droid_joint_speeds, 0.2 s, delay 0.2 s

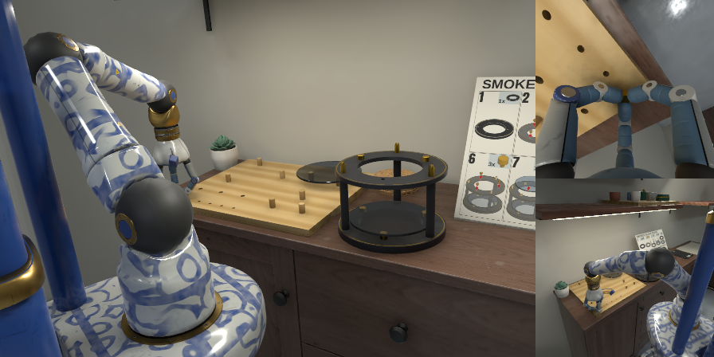R joints 74 -46 117 99 45 64 -101, 275 423 23, 1 0 -100, -64 77 0, 8, tips 0 -11 132, 11 6 132, -10 6 132. Torso joints 407. Base. Camera -160 -634 431, 53 78 -33, 81 -58 -9

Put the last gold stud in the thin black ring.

[-0.06, 0.32, -0.26, 0.11, -0.26, 0.15, -0.10, 0.90, 0.000, 0.009, -0.010, -0.005, -0.005, -0.014, 0.007, -0.001, -0.012, 0.000, 0.000, 0.000, 0.00]
